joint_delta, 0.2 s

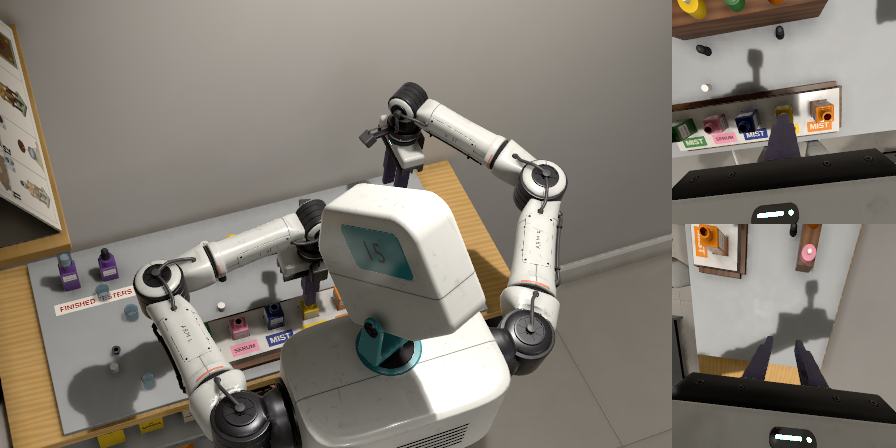R joints 97 35 -94 70 -85 93 -55, 569 -250 157, 0 0 -100, 100 0 0, 40. L joints 82 13 -85 98 -97 95 85, 401 -4 94, 0 0 -100, 0 -100 0, 0. Torso joints 345. Base. Camera -544 404 1728, 54 -26 -80, -35 -94 7

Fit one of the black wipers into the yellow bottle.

R500499500498500500499500 L517528517523519517495531 B500500500
